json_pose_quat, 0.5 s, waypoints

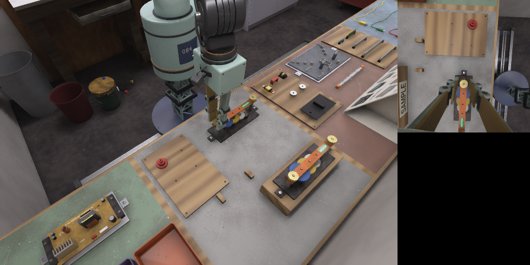R 650 -268 93, 0 0 -100, -100 10 0, 34. Camera 1000 -601 648, -49 36 -79, 63 77 -4
{"arm": {"position": [0.650, -0.268, 0.093], "rotation": [0.001, -0.671, 0.741, 0.000], "gripper": 0.034}}

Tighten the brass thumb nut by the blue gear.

{"arm": {"position": [0.649, -0.268, 0.093], "rotation": [0.001, -0.910, 0.415, 0.000]}}
